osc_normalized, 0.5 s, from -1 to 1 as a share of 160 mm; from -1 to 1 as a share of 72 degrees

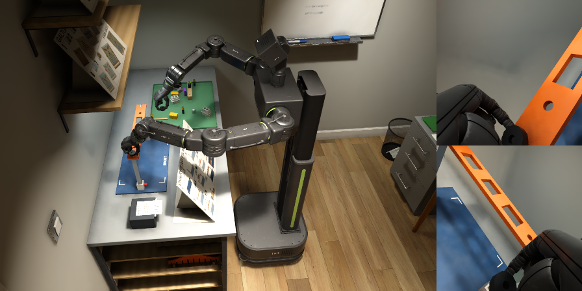R 600 -166 249, 0 0 -100, 96 28 0, 14, tips 13 20 104, 13 56 105, 5 38 53, -8 35 48, -18 36 43. L 723 158 257, 1 3 -100, -95 30 0, 17, tips 13 -19 104, 13 -60 105, 6 -38 53, -8 -36 47, -18 -35 43. Base. Camera 412 1325 1386, -5 -72 -69, -100 8 -2

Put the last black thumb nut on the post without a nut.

[0.556, -0.157, 0.159, 0.001, -0.002, -0.028, 1.00, 0.000, 0.000, 0.000, 0.000, 0.000, 0.000, 0.000, 0.000, 0.000, 0.000, 0.000, 0.000, 0.000, 0.000, 0.000, 0.002, 0.002, 0.175, 0.000, 0.000, 0.004, 0.39, -0.002, 0.037, 0.000, 0.000, -0.025, 0.000, 0.000, -0.001, 0.033, 0.000, 0.013, 0.033, -0.002, 0.006, 0.020, 0.000, 0.000, 0.000]
